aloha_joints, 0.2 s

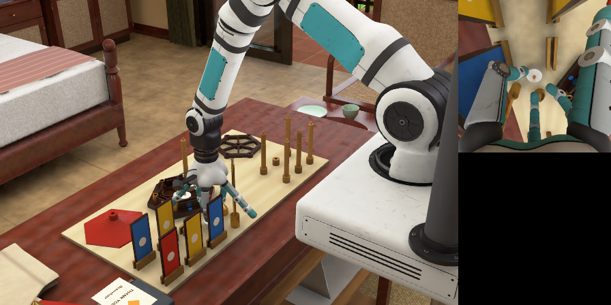R joints 4 53 103 3 26 51, 547 -24 62, -2 3 -100, 53 -85 -3, 45, tips 0 -31 147, 111 -36 131, 18 25 147, -17 24 147, -113 -37 129. Torso joints 759. Base. Camera -240 844 875, 56 -68 -49, -78 -62 -4
[0.061, 0.928, 1.795, 0.058, 0.449, 0.897, 0.28, 0.000, -0.031, 0.147, 0.111, -0.036, 0.131, 0.018, 0.025, 0.147, -0.017, 0.024, 0.147, -0.113, -0.037, 0.129, 0.759, 0.000, 0.000, 0.000]

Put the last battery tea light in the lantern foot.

[0.051, 0.962, 1.795, 0.005, 0.398, 0.921, 0.28, 0.000, -0.031, 0.147, 0.113, -0.037, 0.129, 0.018, 0.025, 0.147, -0.018, 0.024, 0.147, -0.113, -0.037, 0.129, 0.759, 0.000, 0.000, 0.000]
